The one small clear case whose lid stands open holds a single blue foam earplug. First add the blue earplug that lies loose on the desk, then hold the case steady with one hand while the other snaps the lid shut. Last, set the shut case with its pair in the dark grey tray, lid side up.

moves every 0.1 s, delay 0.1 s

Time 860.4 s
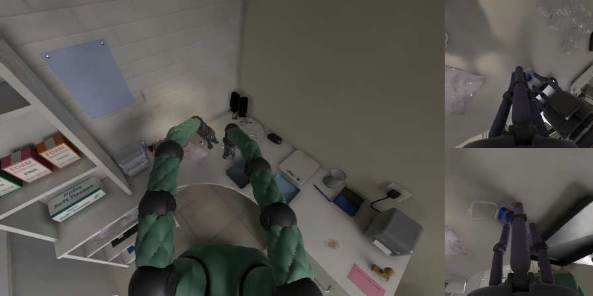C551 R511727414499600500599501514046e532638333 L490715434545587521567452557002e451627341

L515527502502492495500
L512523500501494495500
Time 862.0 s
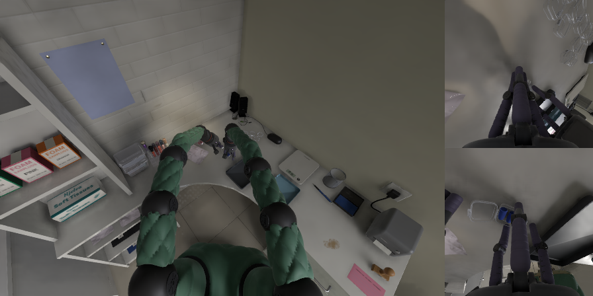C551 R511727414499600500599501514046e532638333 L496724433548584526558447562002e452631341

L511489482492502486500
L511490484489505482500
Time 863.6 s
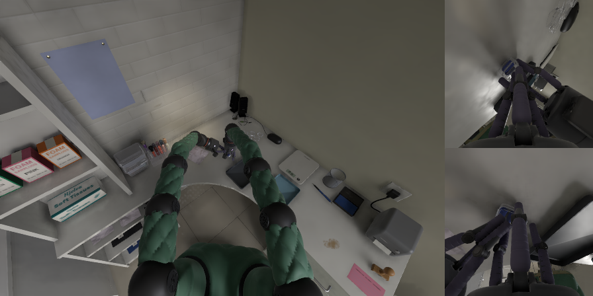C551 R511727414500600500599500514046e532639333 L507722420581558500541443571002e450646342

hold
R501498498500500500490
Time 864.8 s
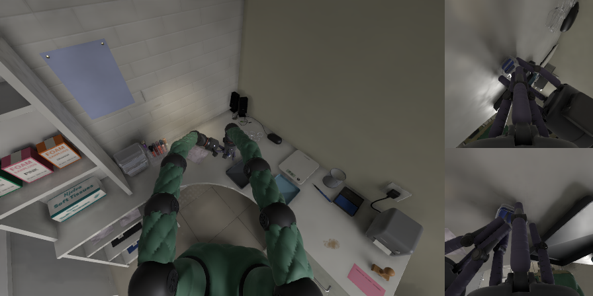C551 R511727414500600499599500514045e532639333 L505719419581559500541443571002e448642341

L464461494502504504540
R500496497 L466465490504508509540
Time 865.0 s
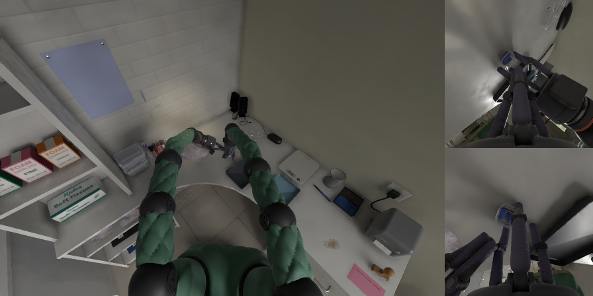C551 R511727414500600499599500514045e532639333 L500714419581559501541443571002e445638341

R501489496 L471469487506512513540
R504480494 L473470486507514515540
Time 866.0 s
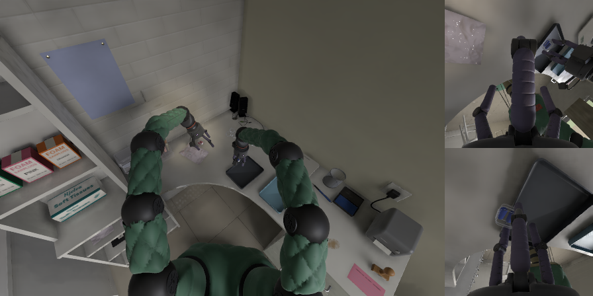C551 R526716394500600500599500514045e548607326 L475690409545589490585460534102e439604334

R523510469 L486484492
R515513479 L493491496501504505500
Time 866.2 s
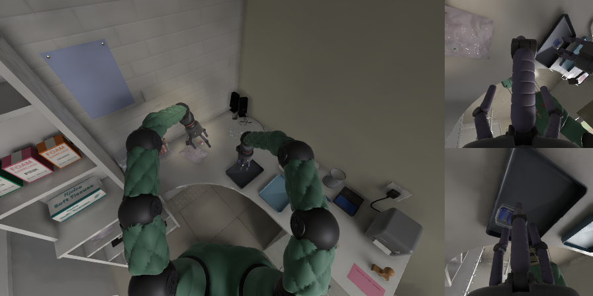C551 R532718387500600500599501514045e555601322 L471686407537593490591467525102e439597331

R509510489
hold
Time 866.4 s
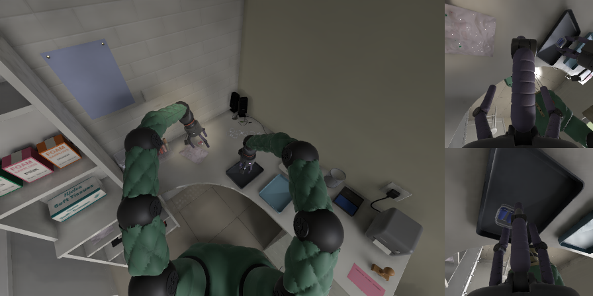C551 R534720384500600499599500514045e556602322 L470685406535593490592468524102e439597331

R501500498
hold
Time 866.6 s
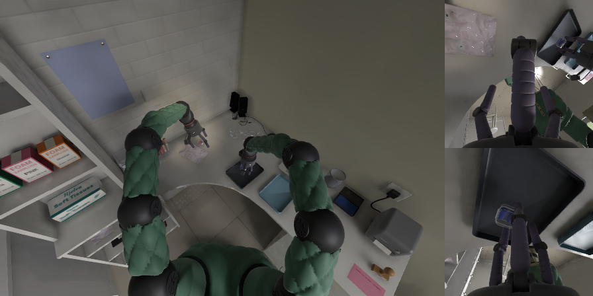C551 R534721384500600499599500514045e556602321 L470685406535593490592468524102e439597331

hold
hold
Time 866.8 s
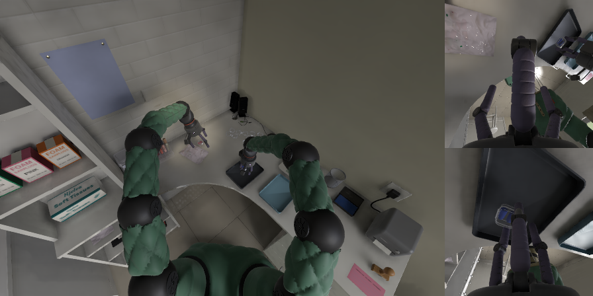C551 R534721384500600499599500514045e556602321 L470685406535593490592468524102e439597331

hold
hold
R500499500
R500499501
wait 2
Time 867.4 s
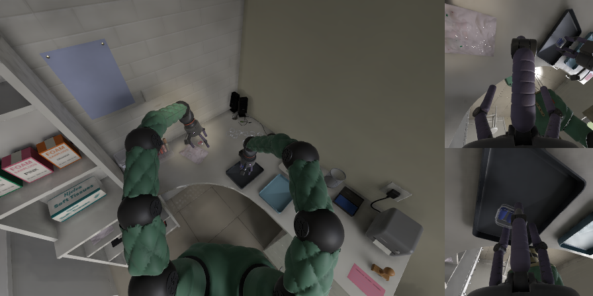C551 R534721384500600499599500514045e556602322 L470685406535593490592468524102e439597331

hold
R501505498
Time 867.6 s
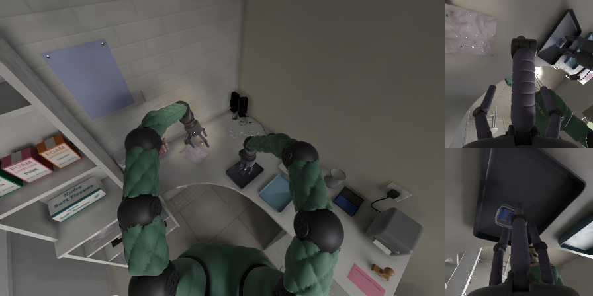C551 R534721384500600500599500514045e556602322 L470685406535593490592468524102e439597331

R501511498
R500515498
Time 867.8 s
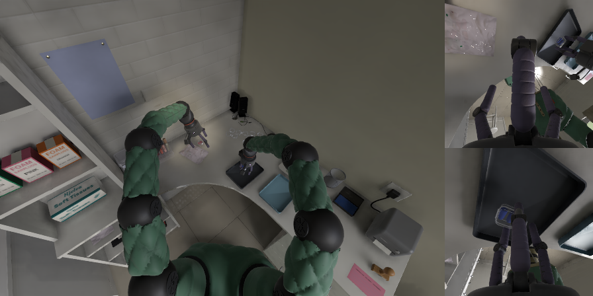C551 R534722384500600500599500514045e556602322 L470685406535593490592468524102e439597331

R500513499501500500514
hold
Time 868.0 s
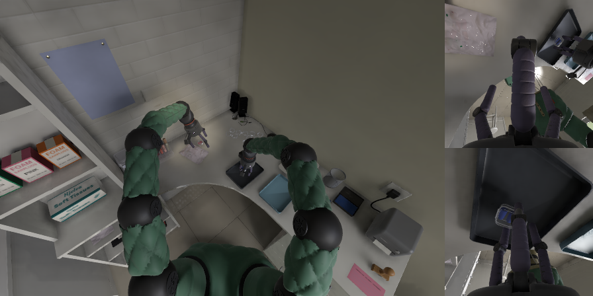C551 R534725384500600499599500514045e556604323 L470685406535593490592468524102e439597331

hold
R500499499500500500500
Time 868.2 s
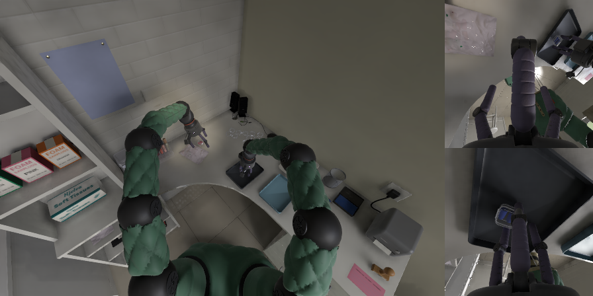C551 R534726384500600500599500514047e556606323 L470685406535593490592468524102e439597331

R500499499
hold
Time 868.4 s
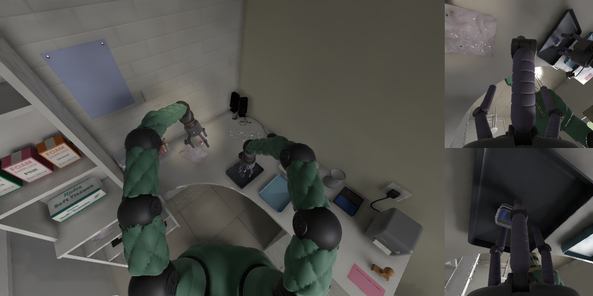C551 R534726384500600500599500514059e556606323 L470685406535593490592468524102e439597331

hold
hold
R501488499
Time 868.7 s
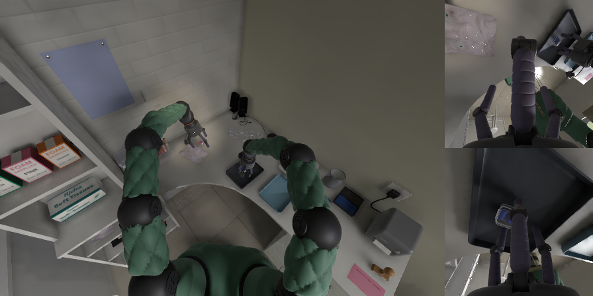C551 R534726384500600500599500514059e556606323 L470685406535593490592468524102e439597331

R500475498500500500540
R500458495500500500540
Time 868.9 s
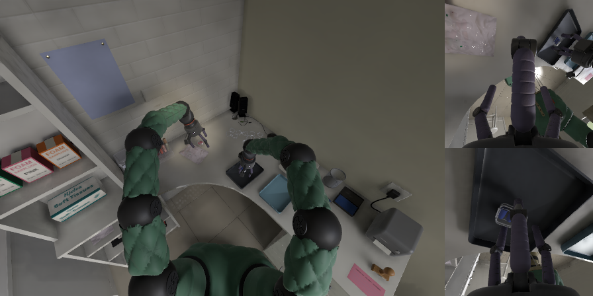C551 R534723384500600500599500514059e556604322 L470685406535593490592468524102e439597331

R500446491500500500540
R500438487500500500540
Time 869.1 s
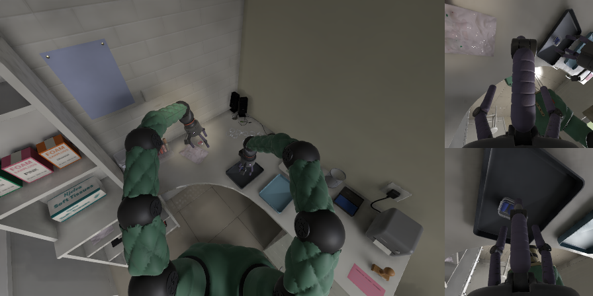C551 R534718383500600500599500514059e556601321 L470685406535593490592468524102e439597331

R499437485500500500540
R499446485500500500528
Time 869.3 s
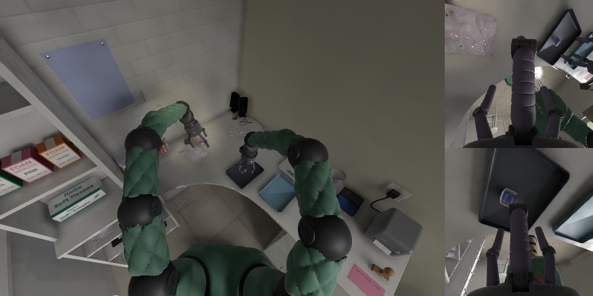C551 R534704381500600500599500514091e557590315 L470685406535593490592468524102e439597331

R499459488
R500476493
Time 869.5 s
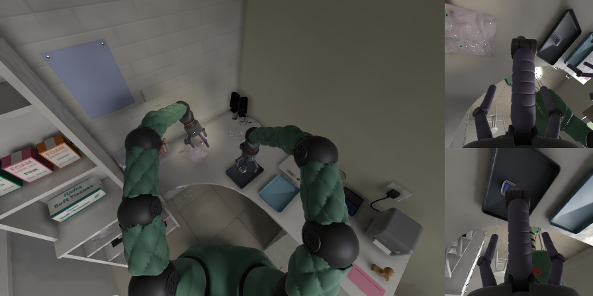C551 R533697379500600501599500514102e558584311 L470685407535593490592468524102e439597331

R500488496
hold
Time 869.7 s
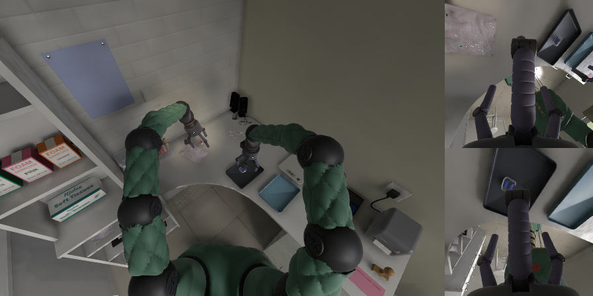C551 R533694378500600501599500514102e558583310 L470685407535593490592468524102e439597331

hold
hold
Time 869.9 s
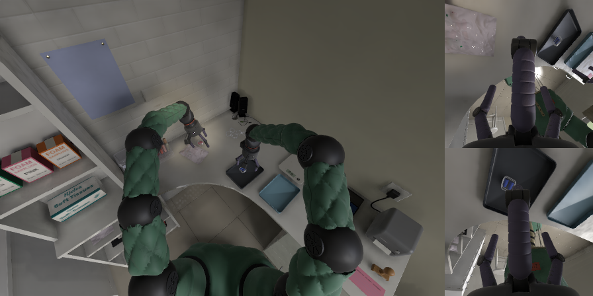C551 R533694378500600500599500514102e558582310 L470685407535593490592468524102e439597331

hold
hold
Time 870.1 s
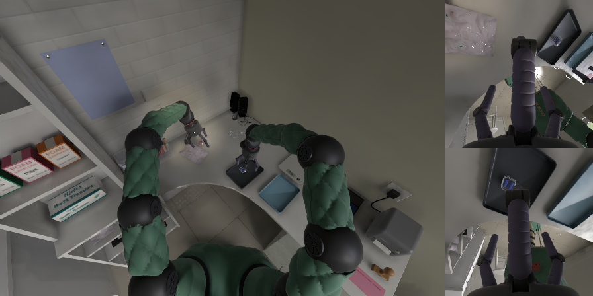C551 R533694378500600500599500514102e558582310 L470685407535593490592468524102e439597331

hold
hold
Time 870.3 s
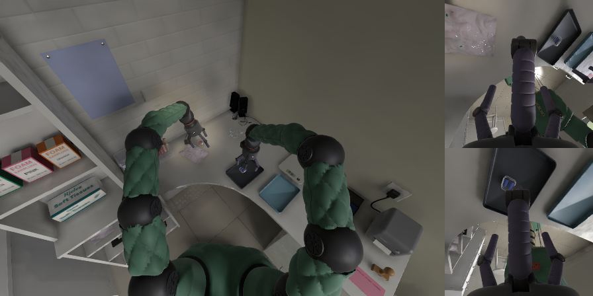C551 R533694378500600500599500514102e558582310 L470685407535593490592468524102e439597331

hold
hold
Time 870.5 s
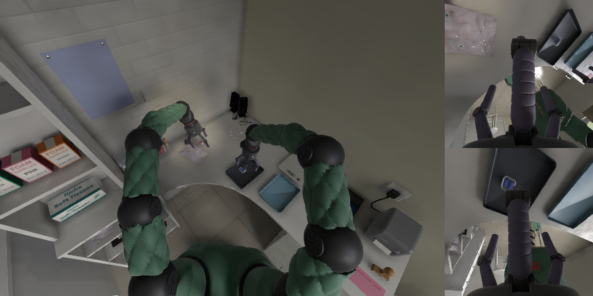C551 R533694378500600500599500514102e558582310 L470685407535593490592468524102e439597331

done
